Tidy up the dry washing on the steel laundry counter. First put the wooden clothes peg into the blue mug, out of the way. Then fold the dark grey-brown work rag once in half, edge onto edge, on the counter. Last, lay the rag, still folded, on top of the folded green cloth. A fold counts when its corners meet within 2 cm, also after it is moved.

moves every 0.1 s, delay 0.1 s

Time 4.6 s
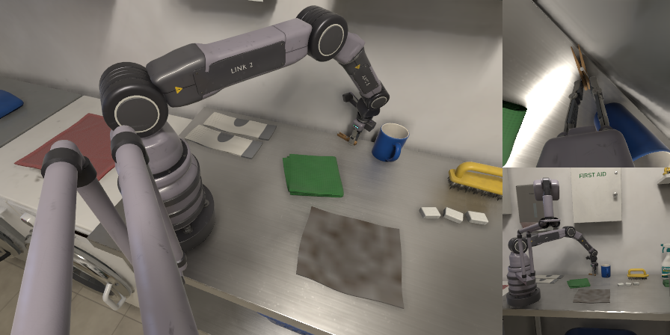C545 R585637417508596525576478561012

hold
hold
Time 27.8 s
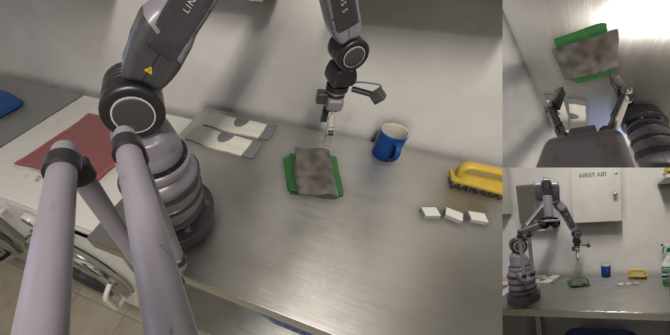C545 R545598378501600507491508401075

hold
hold
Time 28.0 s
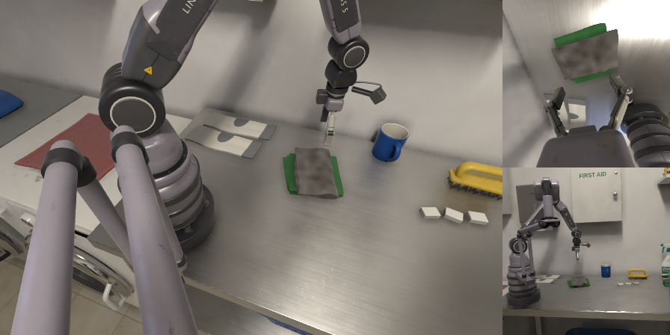C545 R545598378501600507491507401075

hold
hold
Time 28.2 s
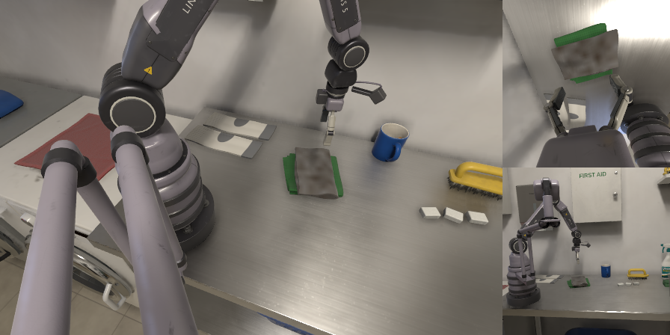C545 R545598378501600507491507401075

hold
hold
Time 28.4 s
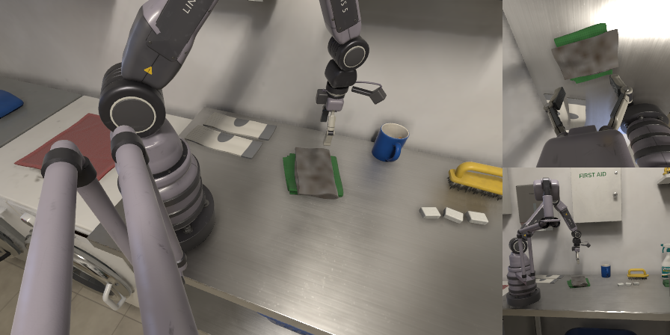C545 R545598378501600507491507401075

hold
hold
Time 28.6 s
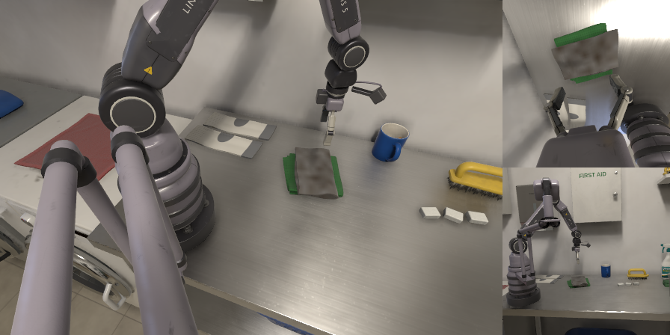C545 R545598378501600507491507401075

done
